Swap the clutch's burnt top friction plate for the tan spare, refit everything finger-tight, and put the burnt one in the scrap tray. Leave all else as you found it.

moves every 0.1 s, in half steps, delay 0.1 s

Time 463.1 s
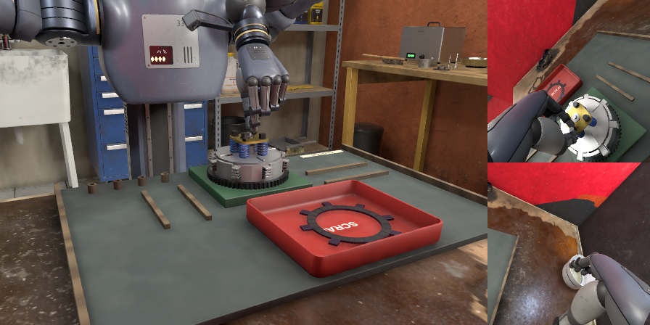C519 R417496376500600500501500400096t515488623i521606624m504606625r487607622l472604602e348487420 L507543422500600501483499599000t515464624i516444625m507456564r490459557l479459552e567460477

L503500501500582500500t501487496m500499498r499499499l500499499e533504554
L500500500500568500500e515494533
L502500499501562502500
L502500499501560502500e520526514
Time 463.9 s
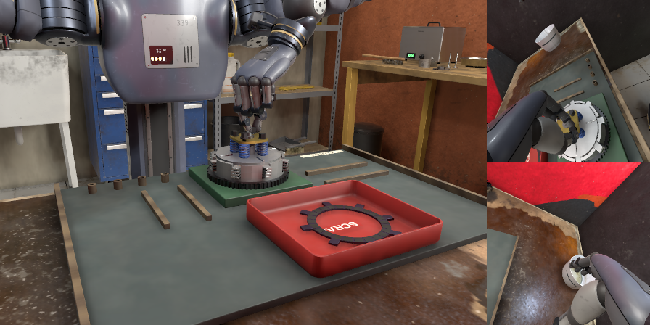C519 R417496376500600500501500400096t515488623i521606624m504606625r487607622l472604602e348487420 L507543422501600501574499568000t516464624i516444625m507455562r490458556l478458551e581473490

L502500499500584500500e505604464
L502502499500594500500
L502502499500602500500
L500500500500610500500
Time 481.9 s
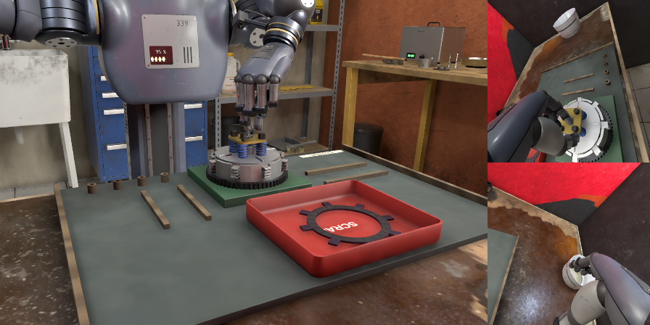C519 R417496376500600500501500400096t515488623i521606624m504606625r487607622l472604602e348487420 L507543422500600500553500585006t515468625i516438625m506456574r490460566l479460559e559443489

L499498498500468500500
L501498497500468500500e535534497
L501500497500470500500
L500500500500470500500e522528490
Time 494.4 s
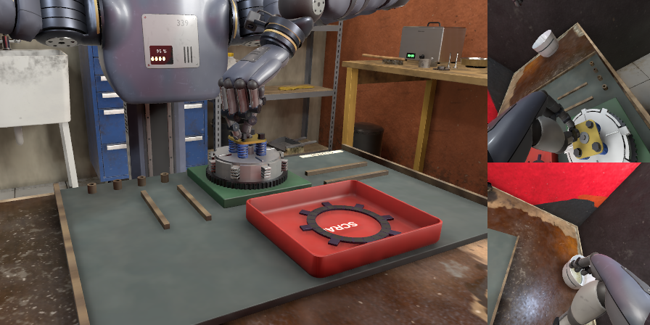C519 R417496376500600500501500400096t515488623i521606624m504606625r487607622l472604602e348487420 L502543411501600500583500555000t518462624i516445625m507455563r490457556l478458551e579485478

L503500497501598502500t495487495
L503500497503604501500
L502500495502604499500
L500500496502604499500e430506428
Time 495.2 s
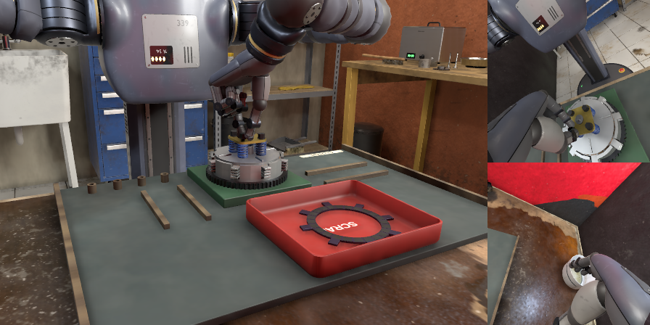C519 R417496376500600500501500400096t515488623i521606624m504606625r487607622l472604602e348487420 L503543411500600499561499420000t517462624i516444625m507455563r490457556l478458551e558499454

L495498498499604498500e428432468
L495498498499602498500e433436476
L496498500501570497500t498492498i501509497e455452489
L496496501502488499500t500499500i499501500
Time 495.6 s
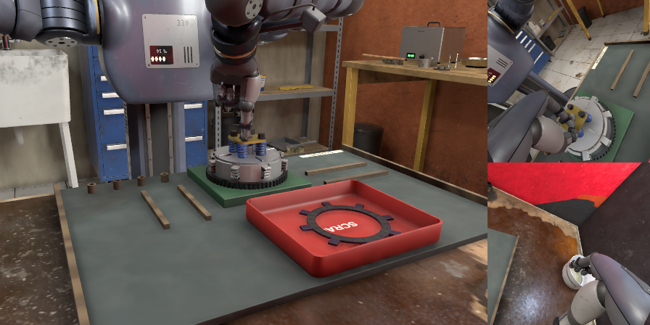C519 R417496376500600500501500400096t515488623i521606624m504606625r487607622l472604602e348487420 L503543411499600499487499401000t516462624i517445625m507455563r490457556l478458551e543486447

L494496502500420500500t501501500i499498500e528498513
L496496501500394500500t501502500i499498500
L496494500500388500500t500503499i499497499e562498534
L496494500501388502500t500503500
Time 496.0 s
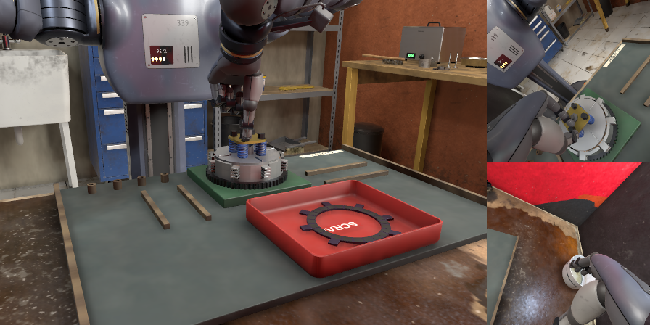C519 R417496376500600500501500400096t515488623i521606624m504606625r487607622l472604602e348487420 L503543411501600499526499403001t516464624i516442626m507455563r490457556l478458551e548484450

L499494498501390502500e575486557
L502496499501390502500i500499500m500500501r500501501l500500501
L501498502500390500500t500501500i500498500m500502504r500502503l500501504e568472571
L501498502498390501500
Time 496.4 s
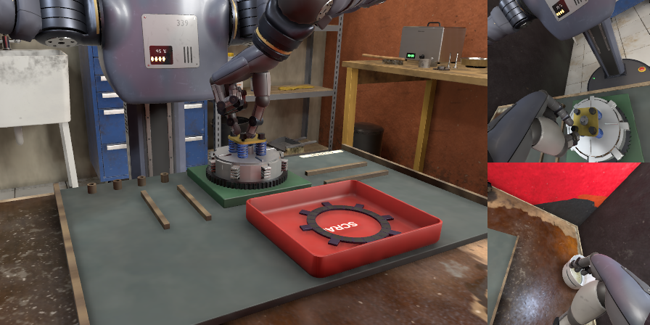C519 R416496376500600500501500400096t515488623i521606624m504606625r487607622l472604602e348487420 L502542411501600500584499446004t516467624i516440625m507455563r490457556l478458551e563481461

L500498500498392501500t499501500m500503505r501503504l500501502e540444571
L500500500499394503500m500500506r500501505l501502503e510418560
L500500500499402503500l501501503
L498498501498424501500r500499503l501500502
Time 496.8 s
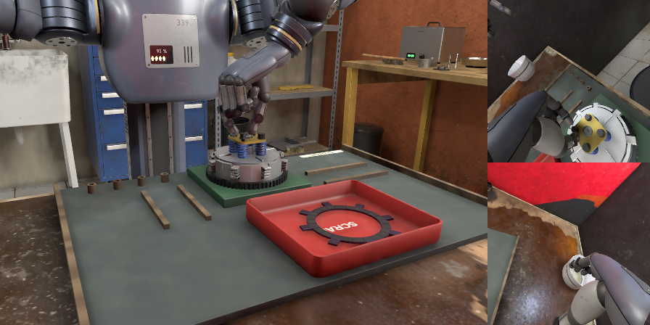C519 R417496376500600500501500400096t515488623i521606624m504606625r487607622l472604602e348487420 L502542411501600500594499535005t516468624i516438625m507458569r490460561l478460554e571469476

L498498501500442500500m500500502r500500502l501500502
L500500500500448500500i499500501m500500502r500500502
L502500499500450500500m500500502r500500502l500500502
L502498499500460500500l500500502e421438500
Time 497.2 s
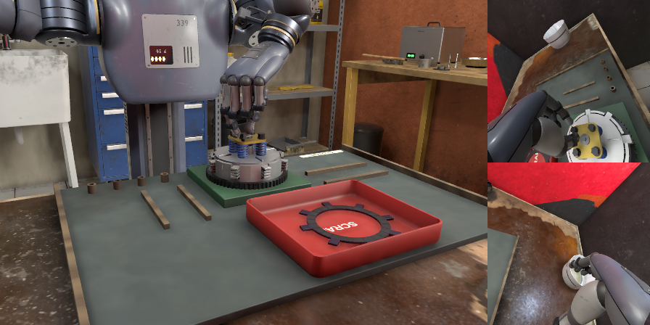C519 R417496376500600500501500400096t515488623i521606624m504606625r487607622l472604602e348487420 L502542411500600501569499572005t516468624i516438625m507457572r490460564l479461557e558448480

L500498500500472500500r500500501e464474501
L500502500500476500500e481488501
L502500499500476500500e481490501
L499498498500478500500
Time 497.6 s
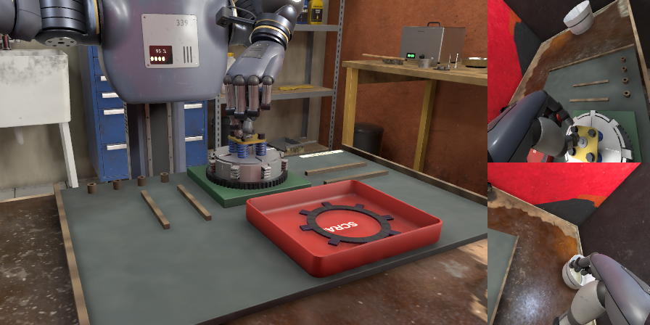C519 R417496376500600500501500400096t515488623i521606624m504606625r487607622l472604602e348487420 L503542411500600501545499589005t515468624i515438626m507457574r490460566l479461559e547439480

L497500499500478500500
L500500500500476500500
L502500499500476500500e531520497
L500500500500478500500
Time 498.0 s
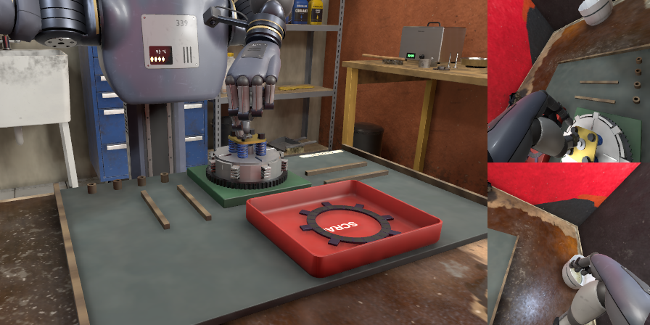C519 R416496376500600500501500400096t515488623i521606624m504606625r487607622l472604602e348487420 L502542411500600501529499596005t515468624i515438626m507457574r490460566l479461560e547439480

L500500500498470501500
L500500500500440500500
L499500498500410500500e485518461
L500500500500396500500e492546441
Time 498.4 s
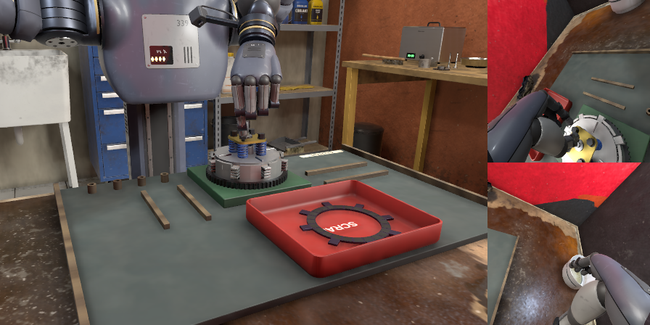C519 R417496376500600500501500400096t515488623i521606624m504606625r487607622l472604602e348487420 L503542411500600500500500600005t515468624i515438626m507457574r490460566l479461560e548442478

L500502500500392500500e494566427
L501504502500390500500e485576422
L501506502502390499500
L499506503502390499500
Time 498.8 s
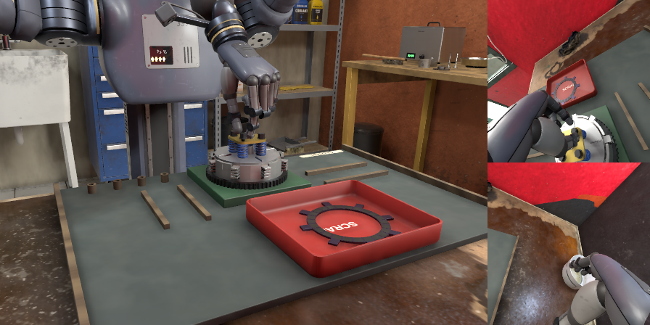C519 R417496376500600500501500400096t515488623i521606624m504606625r487607622l472604602e348487420 L503542410499600499427500569005t515468624i515438626m507457574r490460566l479461560e547455463

L499504503502390499500t500501500i501506500
L498504501500392500500
L500504500500400500500i501507500
L501502502500438500500i501507499
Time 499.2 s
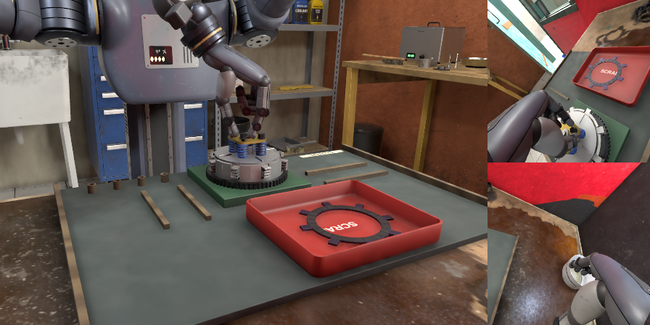C519 R416496376500600500501500400096t515488623i521606624m504606625r487607622l472604602e348487420 L503543411500600500400500503005t515469624i516441626m507457574r490460566l479461560e535462453

L500502500500478500500t500496499i501505498
Lt501491498i502509496m500500498r500500498l500500498
L498500501t501486496i502513494m500500497r500500497l501500497
L498500501500510500500i502514494m500500497
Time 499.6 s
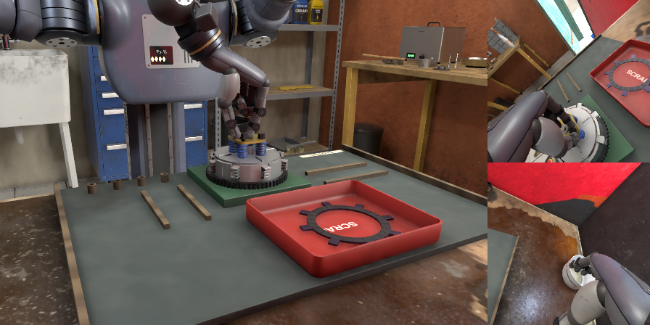C519 R417496376500600500501500400096t515488623i521606624m504606625r487607622l472604602e348487420 L503543411500600500407500464001t515467624i517445625m507457573r490460566l479461559e533465451

L500500500501548502500m500500497r500500497l501499497e509482512
L500500500501588502500m500500497r500500497
L498498501500606500500m500500497l500500498
L498500501500610500500m500500497r500500497l500500498e553476538
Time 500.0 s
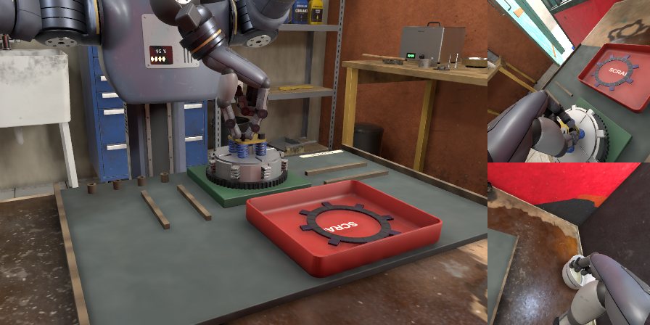C519 R416496376500600500501500400096t515488623i521606624m504606625r487607622l472604602e348487420 L503543411499600500400499498000t516466624i516446625m507457570r490460562l479460555e536461453

L500500500500610500500
L498498501500610500500m500500497r500499497l500499498
L498498501500610500500e584502558
L501500502498610501500m500500497r500499498l500499498
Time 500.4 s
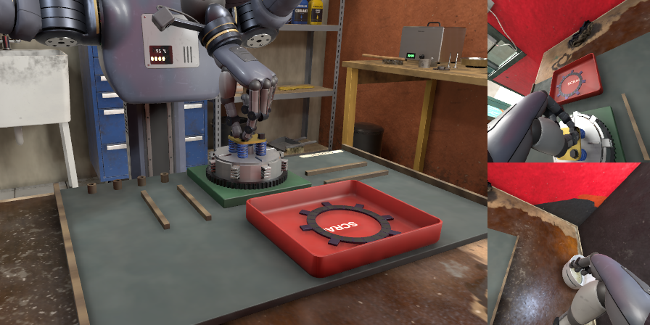C519 R416496376500600500501500400096t515488623i521606624m504606625r487607622l472604602e348487420 L503543410500600501431499573000t516466624i516446625m507456566r490460559l479460553e550459462

L501500502498608501500e586520563
L501500502500604500500
L501500502500588500500t499488496m500499499r499499499l500499499e544506548
L501500502501572502500
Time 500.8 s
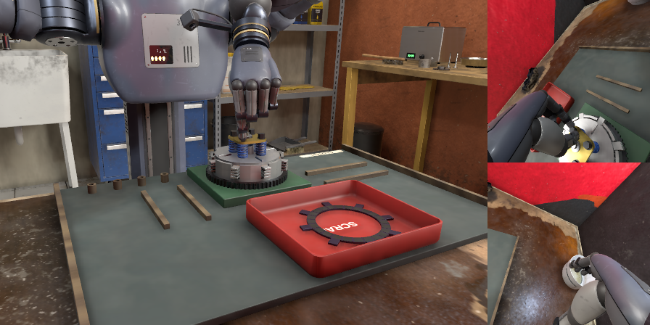C519 R417496376500600500501500400096t515488623i521606624m504606625r487607622l472604602e348487420 L502543410501600501506499600000t517466624i516446625m507456564r490459557l478459552e566462475

L503500501501564502500
L503500501501560502500
L503498501498560501500e536560505
L502498499498560501500e545594500
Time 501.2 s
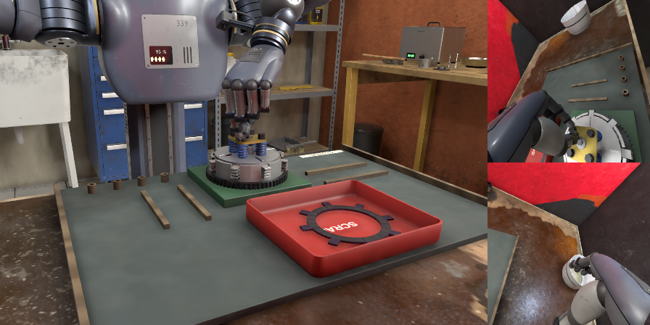C519 R416496376500600500501500400096t515488623i521606624m504606625r487607622l472604602e348487420 L502543411501600501554499584000t516465623i516445625m507455563r490458556l478458551e571465480

L502500499501560502500e532604490
L503500501501570502500e519608482
L504500500500582500500t498489497r500499499
L504500499502592499500
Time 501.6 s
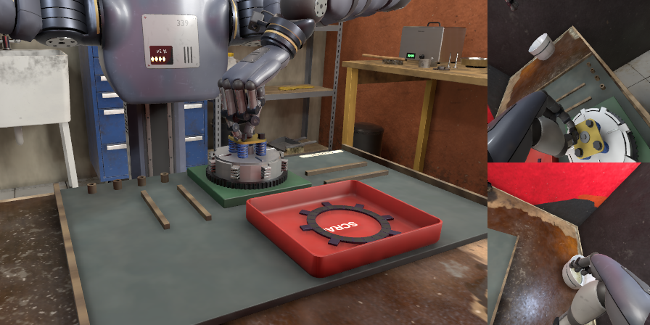C519 R417496376500600500501500400096t515488623i521606624m504606625r487607622l472604602e348487420 L502543411500600500587500549000t516465623i516445625m507455563r490458556l478458551e578486478

L502500499502602499500
L504500499500608500500e443526430
L504500499500610500500
L501500497502610499500
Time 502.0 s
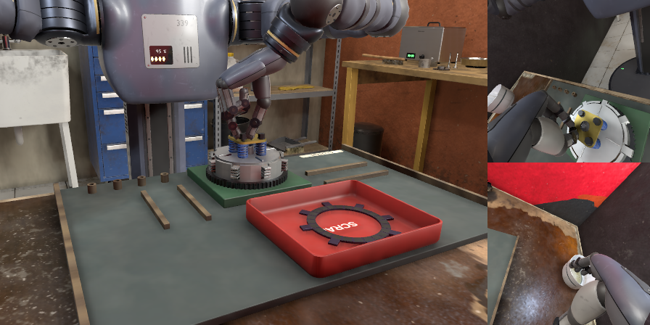C519 R417496376500600500501500400096t515488623i521606624m504606625r487607622l472604602e348487420 L502543411500600499597500477000t516464624i516445625m507455563r490457556l478458551e571496466

L501500497502610499500e419500434
L501500497501610497500e419482443
L499500498501610497500e421456455
L499498498499608498500e424432465
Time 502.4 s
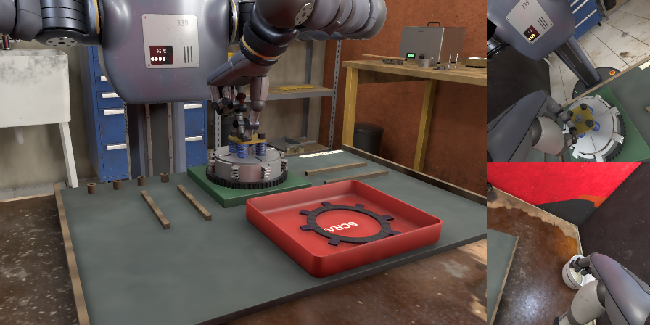C519 R417496376500600500501500400096t515488623i521606624m504606625r487607622l472604602e348487420 L503543411499600499548500412000t516464624i516445625m507455563r490457556l478458551e554496452

L501498497499608498500e435440475
L501498497499576496500t499494498i502509497e456464485
L499498498500492496500t500499500i500502500
L499496498499420498500t500501500i500499500e528500513
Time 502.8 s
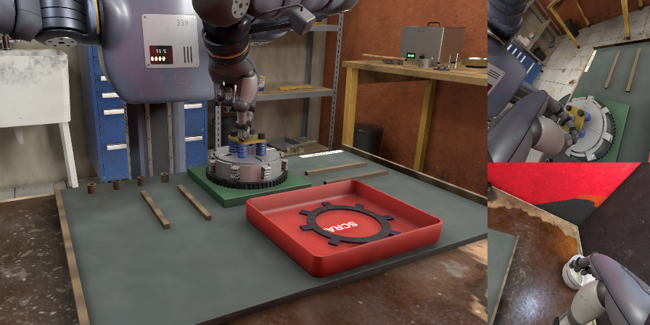C519 R417496376500600500501500400096t515488623i521606624m504606625r487607622l472604602e348487420 L503543411499600500481500402000t516465624i516445625m507455563r490457556l478458551e542485447

L499496498500392500500t500503500i499498500
L500494500500390500500e565498535
L498494501500392500500i500500499
L500496500500392500500t500499500e574488555
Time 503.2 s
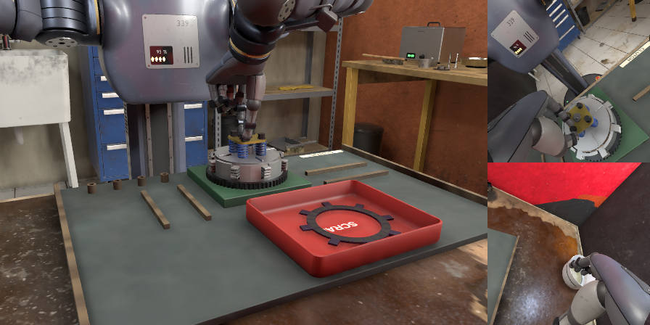C519 R417496376500600500501500400096t515488623i521606624m504606625r487607622l472604602e348487420 L503543411500600500537500407003t515466624i516441626m507455563r490457556l478458551e552486452

L502500499498390501500
L502498499498390501500t500499500i499497500m500500502r500501502l500501501e570474572
L501498502498392501500
L501498502498394501500e542448570
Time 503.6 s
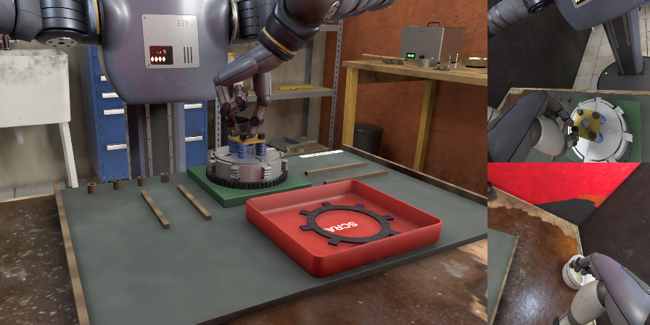C519 R417496376500600500501500400096t515488623i521606624m504606625r487607622l472604602e348487420 L502542411501600500597499475003t515466624i516441625m507455563r490458556l478458551e568482465

L500500500498398501500t500501500i500499500m500499503r500500502l501501504
L500500500498404501500m499501506r500503503l501501503e490408547
L498500501498414501500m499501506r500501506
L496498501500422500500m499500504r500500504l501502503e408360516
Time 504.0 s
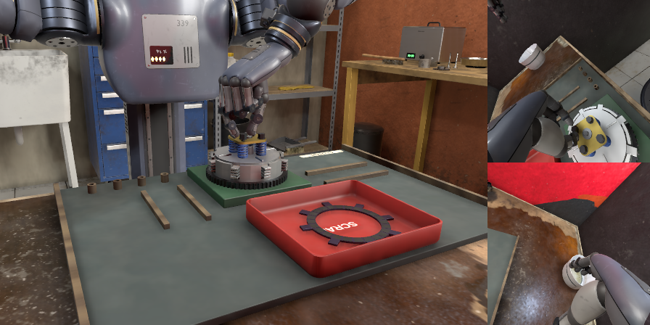C519 R417496376500600500501500400096t515488623i521606624m504606625r487607622l472604602e348487420 L503542411501600500587499550005t515467624i516439625m507455567r490459559l478460554e572467478

L498498501500430500500t500501500m500500502r500500503l501502503
L504498499498448501500m500500502r500500502e387402502
L502498499500464500500m500500502r500500502l500500502e445458502
L503500501501472502500m500500502r500500502e474484499
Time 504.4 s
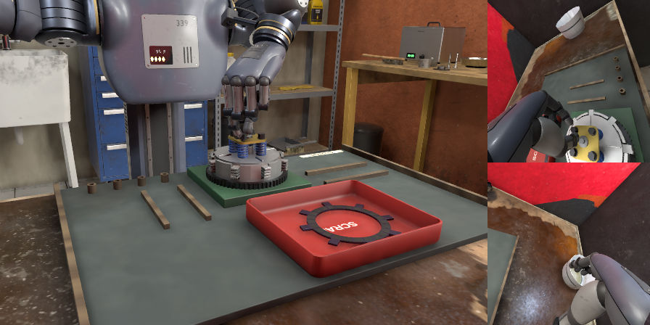C519 R416496376500600500501500400096t515488623i521606624m504606625r487607622l472604602e348487420 L502542411501600500552500585006t515468624i516438625m506456572r490460564l479462557e549441480

L504500499500474500500m500500502e483490500
L497500499500474500500r500500501l500499501
L497500499500474500500t500501501
L502500499498474501500
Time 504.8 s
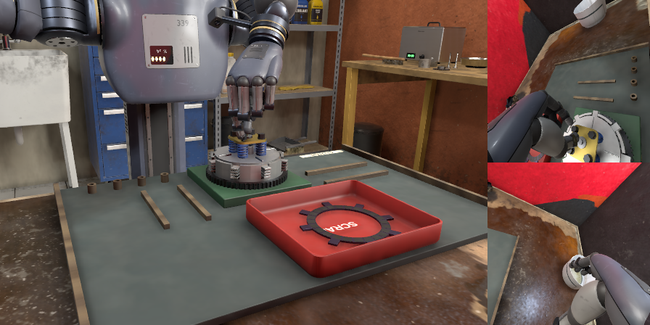C519 R417496376500600500501500400096t515488623i521606624m504606625r487607622l472604602e348487420 L502542411500600501534499594005t515468624i516439625m506456574r490460566l479461559e546439480

L502500499498476501500
L500498500500460500500
L497500499502426499500e483508472
L497500499500400500500e488530451
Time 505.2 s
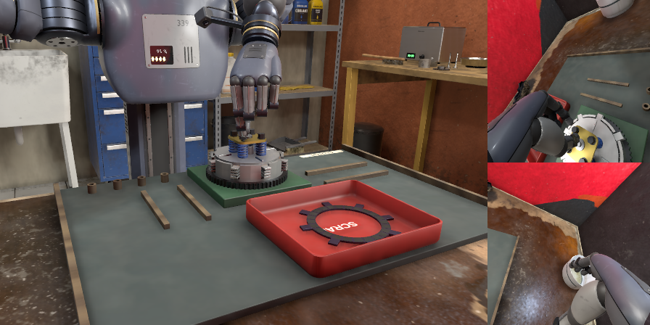C519 R417496376500600500501500400096t515488623i521606624m504606625r487607622l472604602e348487420 L503542411500600500511500599006t515469625i516439625m506456574r490460566l478461559e549441479

L500502500500392500500e494554434
L503502501500390500500e495574425
L503504501500390500500e478572425
L501506502502390499500
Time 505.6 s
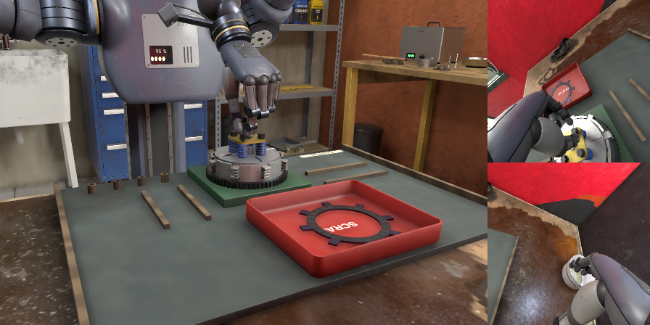C519 R417496376500600500501500400096t515488623i521606624m504606625r487607622l472604602e348487420 L503542410500600500437500578006t515469625i516438625m506456574r490460566l478461559e547452466

L499504503502390499500
L496504501500390500500t500494499i500504500
L498504501500392500500e452528465
L501504502500412500500t500494500i500504500
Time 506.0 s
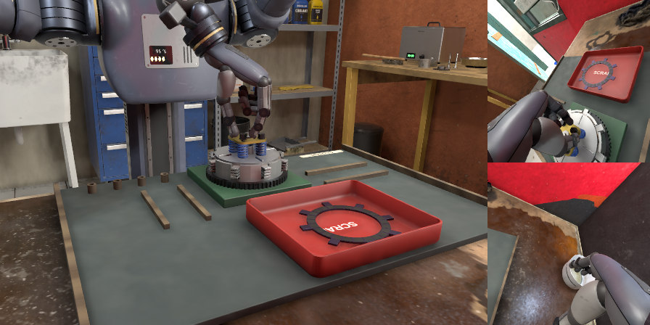C519 R416496376500600500501500400096t515488623i521606624m504606625r487607622l472604602e348487420 L503543411500600499400500505005t515468625i516439625m506456574r490460566l478461559e536461454

L500502500500456500500t500501500i501505500
Lt501500500i500502500
Lt501495498i501505498m500500499r500500499
Lt501488496i501509496m500500497r500500497l501500498
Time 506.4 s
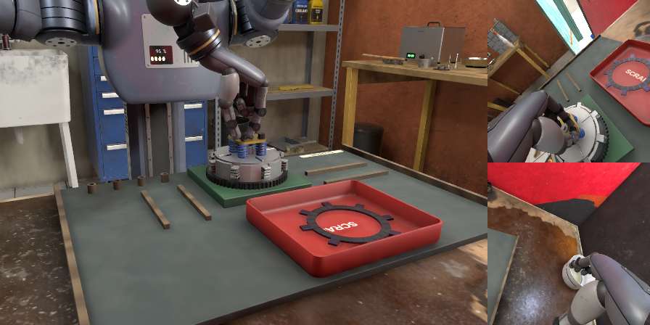C519 R417496376500600500501500400096t515488623i521606624m504606625r487607622l472604602e348487420 L503543411500600500406500465001t515466625i516443626m506456574r490460566l478461559e532464451

L500500500500520500500t501484495i502513495
L502500499500564500500t501486495m500500497r500500497l501500497
L502500499500598500500m500500497r500500497e532472528
L502500499500608500500m500500497l501500498
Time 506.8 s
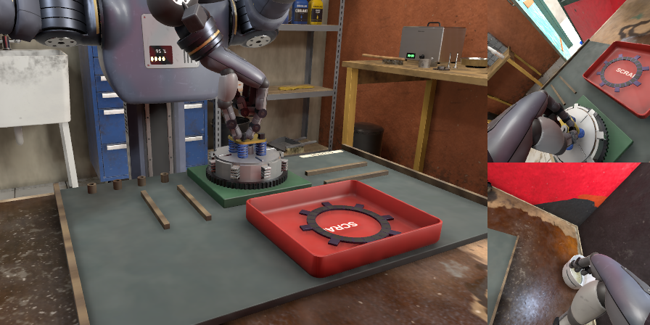C519 R416496376500600500501500400096t515488623i521606624m504606625r487607622l472604602e348487420 L503543411500600500401500487000t515464624i516444625m506456572r490460563l479461557e534462452

L502500499500608500500m500500497r500500497l500500498
L502500499500608500500m500500497l500500498e571486546
L500500500500608500500
L500500500500608500500i502511496m500500497r500499497l500499498e586506557
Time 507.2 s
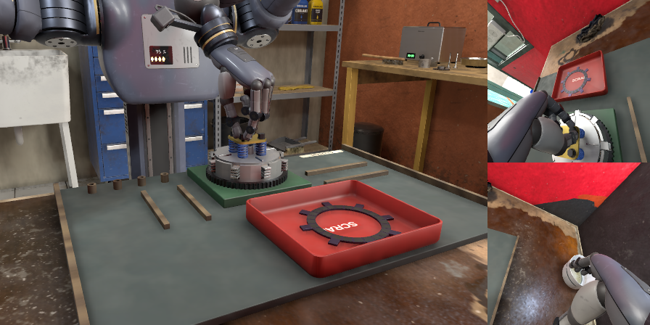C519 R416496376500600500501500400096t515488623i521606624m504606625r487607622l472604602e348487420 L503543411500600500423500564000t515464624i516445625m506456568r490460560l479461554e546458461

L502500499501608502500
L502500499501606502500e582524563
L502500499500596500500m500500497r500499499l500499498e557512555
L500500500500580500500e532502539
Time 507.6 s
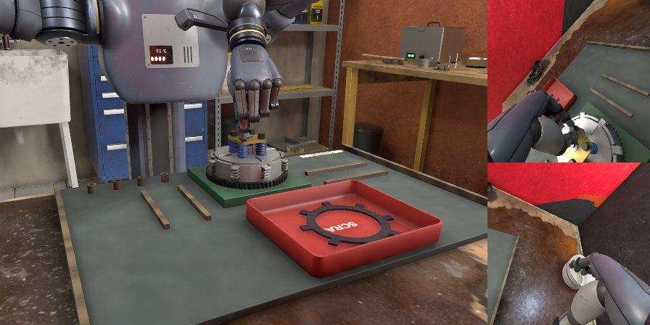C519 R417496376500600500501500400096t515488623i521606624m504606625r487607622l472604602e348487420 L502543411500600501485499599000t515464624i516444625m506456565r490459558l479460553e564461473

L502500499501566502500
L502500499501560502500m500499499r499499499
L502500499499558503500e531540509
L501500497500558500500e541574501
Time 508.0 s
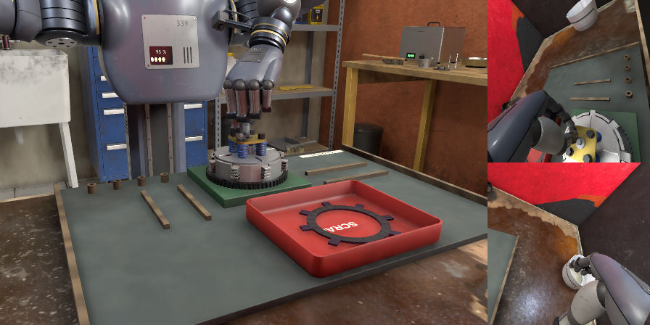C519 R416496376500600500501500400096t515488623i521606624m504606625r487607622l472604602e348487420 L502543411501600501548499588000t516464624i516444625m506455563r490458557l478459551e570463480

L501500497500560500500e538596492
L500500500500562500500e530604489
L500500500500572500500e515612477
L502500499500586500500e495604464
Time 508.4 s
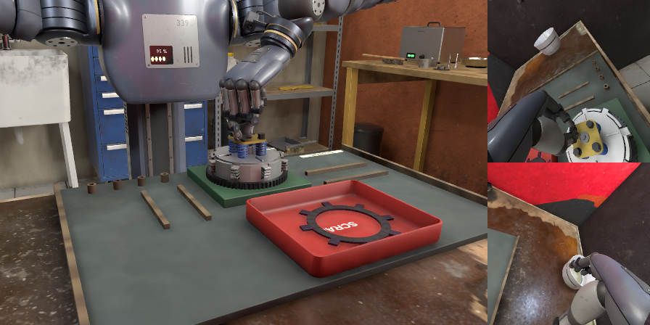C519 R417496376500600500501500400096t515488623i521606624m504606625r487607622l472604602e348487420 L502543411500600500581500558000t516464624i516444625m506455562r490458556l478459551e578482479

L502500499500596500500
L500500500500604500500
L500500500502610499500e439520429
L500500500501610497500
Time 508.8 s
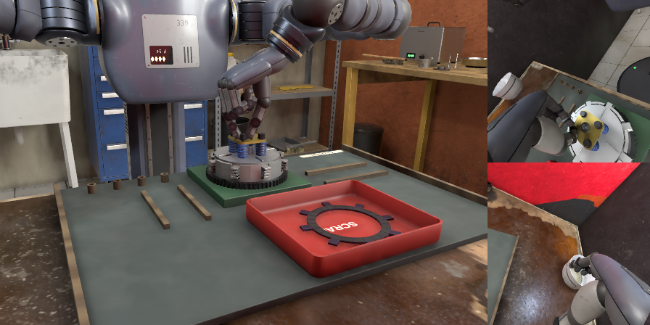C519 R417496376500600500501500400096t515488623i521606624m504606625r487607622l472604602e348487420 L502543411500600500600500492000t516463624i516444625m506455562r490458556l478459551e573498468

Re498502501 L499500498499610498500e422498429
L500500500499610498500
L500500500500612496500e417468444
L499500498500612496500e420432458
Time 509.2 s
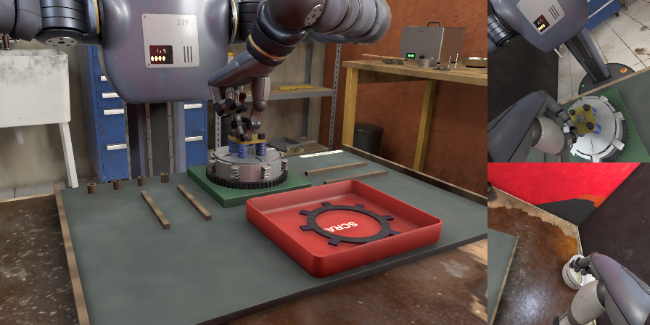C519 R417496376500600500501500400096t515488623i521606624m504606625r487607622l472604602e348487420 L503543411499600499561500421000t516463624i516443625m506455562r490458556l478459551e558499454

L500500500499610496500e426422468
L500500500499608496500t500488496r500499499e436438479
L502498499500552496500t500494498i501506498r500499500
L502496499501464497500t499500500i500499500r500501500e508496503
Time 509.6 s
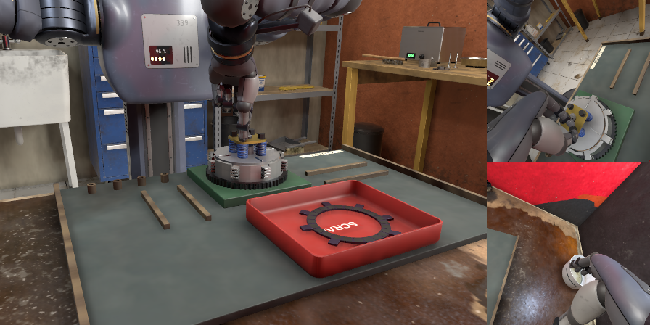C519 R417496376500600500501500400096t515488623i521606624m504606625r487607622l472604602e348487420 L502544411499600499483499402000t516463624i516444625m506455563r490458556l478459551e543486447

L500496500499410498500t500501500i500498500r500501500
L500496500499394498500t500503500i499497500e556502528
L500496500500390500500
L500494500500390500500i500499500e575490551
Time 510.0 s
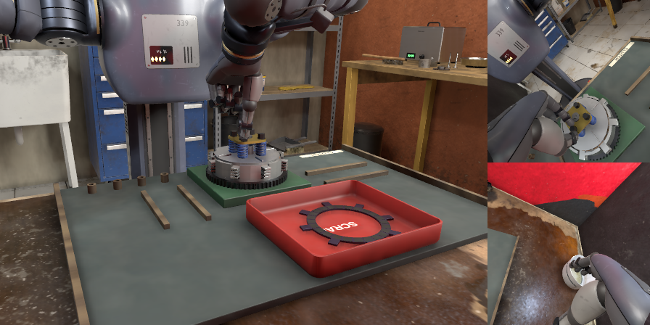C519 R417496376500600500501500400096t515488623i521606624m504606625r487607622l472604602e348487420 L502543411500600500532500405003t515466624i516441626m506455563r490458556l478459551e549486450

L503496501500392500500t501500500i500499500m500500501r500500501
L503498501498392501500t500501500m500500502r500501504l500501503e576478570
L500500500498390501500m500502507
L500500500500390500500m500502508r500501507l501502506e554458574
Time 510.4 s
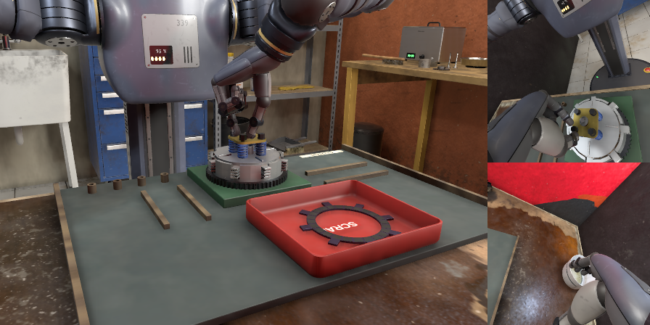C519 R417496376500600500501500400096t515488623i521606624m504606625r487607622l472604602e348487420 L502542411501600500592499460005t516467624i516439626m507455563r490459557l478459551e565483462

L501500502498394501500i500499500m500500505l500500504
L501498502498398501500m500499504r500500504l500500503e509418558
L498500501498406501500m500500502r500500502l500500502
L498500501499416498500t500501501m500500502r500500502e434370523
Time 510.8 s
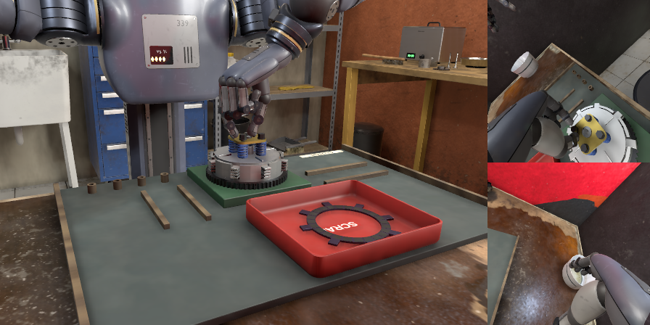C519 R417496376500600500501500400096t515488623i521606624m504606625r487607622l472604602e348487420 L503542411500600501592499539006t515468624i516438626m507456570r490460564l478460557e572471477

L496500501500422500500m500500502
L502498499498436501500l501500501e369374505
L504496499498458501500l501500501e416432504
L502498499500472500500m500500501e462474502
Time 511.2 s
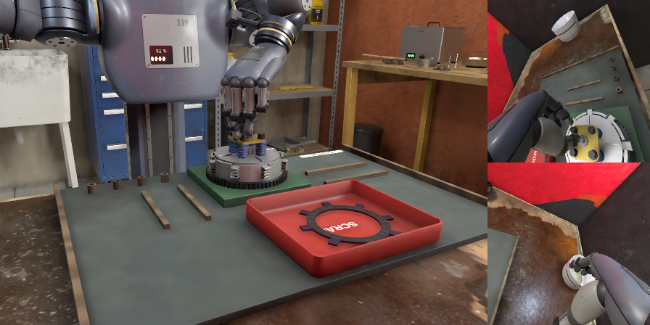C519 R416496376500600500501500400096t515488623i521606624m504606625r487607622l472604602e348487420 L502542411500600500556500583007t515468625i516438626m507456573r490460566l478461558e552443480

L503502501500476500500e480488499
L500500500500476500500l500500501
L496500500500476500500t500501500e504504499
L497500499500476500500
